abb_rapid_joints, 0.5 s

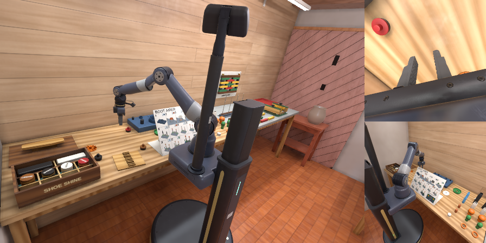R joints -29 58 54 1 68 -47, 581 286 125, -1 1 -100, -97 26 1, 32. Torso joints 505. Base. Camera -564 744 688, 68 -61 -39, -62 -77 12
MoveAbsJ [-28.6,58.0,53.7,0.6,68.4,-46.9], vmax, fine, tool0;
g_MoveTo 32.2;
Set_torso [505.1];
Set_base [0.0,0.0,0.0];

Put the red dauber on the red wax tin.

MoveAbsJ [-18.6,64.8,44.6,0.1,70.6,-59.1], vmax, fine, tool0;
Set_base [0.0,0.2,0.0];
